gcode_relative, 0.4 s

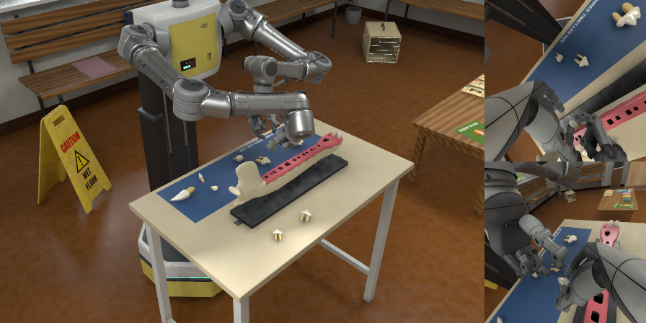R 543 -15 179, -62 -31 -72, -18 95 -25, 5, tips 17 36 122, 18 65 123, 7 49 67, -11 47 60. L 525 -8 211, 72 -24 -65, 69 16 71, 28, tips 15 -20 122, 17 -81 123, 7 -47 80, -11 -44 71. Base. Camera 1480 -1031 1064, -60 56 -57, 69 72 -1

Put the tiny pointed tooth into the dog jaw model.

T1 G91 G1 X3.4 Y0.3 Z3.5 A0.2 B0.6 C0.7 S0.0
T2 G91 G1 X2.1 Y-1.2 Z-3.1 A-0.2 B-0.1 C-0.4 S27.1
